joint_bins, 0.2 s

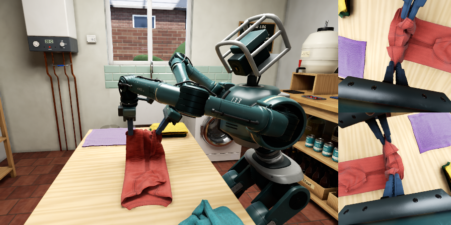R joints 129 13 -110 117 -92 76 101, 420 -20 930, 54 -10 -83, -1 -99 11, 3. L joints 107 6 -97 61 111 -87 -125, 540 -18 933, 1 -14 -99, -1 99 -14, 7. Torso joints 252. Base. Camera 491 794 1230, -13 -96 -26, -99 14 1

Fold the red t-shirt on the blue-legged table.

128 127 128 128 128 128 128 0 128 129 128 129 128 128 128 17 128 128 134 128
